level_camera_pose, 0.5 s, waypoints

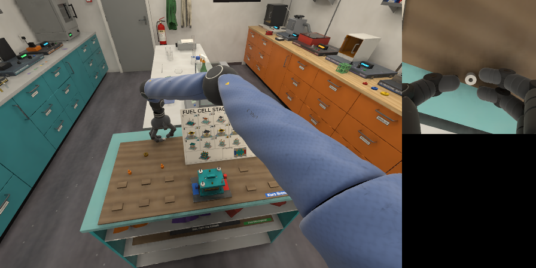R -232 739 772, 0 100 1, -89 1 -45, 26, tips 0 -25 159, 15 23 160, -15 23 160. Base. Head -4 42. Camera 759, 0 67 74, 100 0 0
R442685443500600501411501455026t500500500i500500500m500500500 B500500500 E500500

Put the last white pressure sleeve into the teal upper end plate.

R442687443500600501411501454021t500504500i500496500m500496500 E499500
